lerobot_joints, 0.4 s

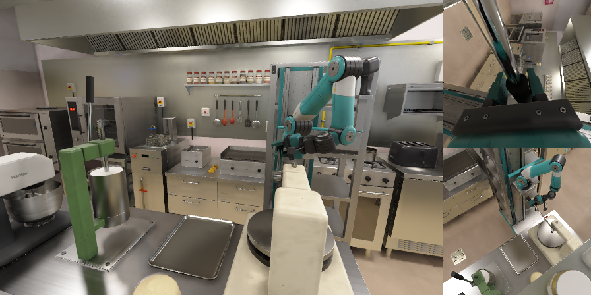R joints -31 41 142 66 45 10, 454 -187 368, -28 -92 -26, 7 -29 95, 38. Torso joints 942. Camera 1373 -150 592, -93 -29 -24, -29 96 0
{"j1.pos": -31.4, "j2.pos": 40.6, "j3.pos": 141.6, "j4.pos": 66.1, "j5.pos": 45.2, "j6.pos": 10.1, "grip.pos": 40, "t1.pos": 941.7}

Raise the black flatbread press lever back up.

{"j1.pos": -31.2, "j2.pos": 43.2, "j3.pos": 140.3, "j4.pos": 63.4, "j5.pos": 44.8, "j6.pos": 16.0, "grip.pos": 37, "t1.pos": 940.9}
